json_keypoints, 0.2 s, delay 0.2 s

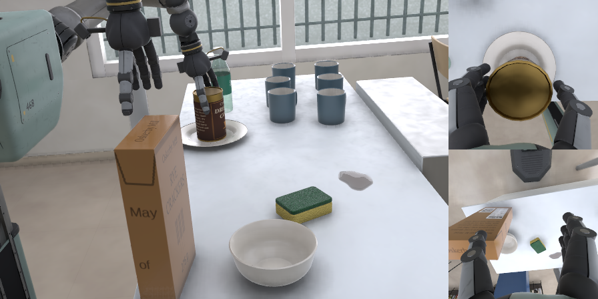R 388 -137 1355, 0 0 -100, 0 100 0, 126, tips 0 -75 145, 23 74 147, 0 74 147, -23 74 147. L 443 380 1166, 20 0 -98, 0 -100 0, 110, tips 0 64 145, 23 -63 147, 0 -64 147, -23 -62 147. Camera 639 -1002 1611, -11 91 -40, 99 8 -8
{"right": {"points": [388.1, -136.4, 1474.6, 387.7, -209.6, 1354.7, 387.7, -63.5, 1354.5], "thumb": [0.0, -75.3, 145.1], "index": [23.0, 73.6, 146.7], "middle": [0.0, 73.6, 146.7], "ring": [-23.0, 73.6, 146.7]}, "left": {"points": [418.2, 380.8, 1283.4, 442.5, 315.5, 1166.0, 442.6, 445.5, 1165.7], "thumb": [0.0, 63.8, 145.3], "index": [23.0, -62.8, 146.6], "middle": [0.0, -63.9, 146.9], "ring": [-23.0, -62.5, 146.7]}}

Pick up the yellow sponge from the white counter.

{"right": {"points": [387.9, -136.5, 1474.7, 387.7, -209.6, 1354.7, 387.7, -63.5, 1354.7]}, "left": {"points": [414.7, 379.6, 1325.2, 439.0, 314.4, 1207.8, 439.1, 444.2, 1207.6], "thumb": [0.0, 64.2, 145.4], "index": [23.0, -63.0, 147.3], "middle": [0.0, -63.4, 147.1], "ring": [-23.0, -61.9, 146.6]}}
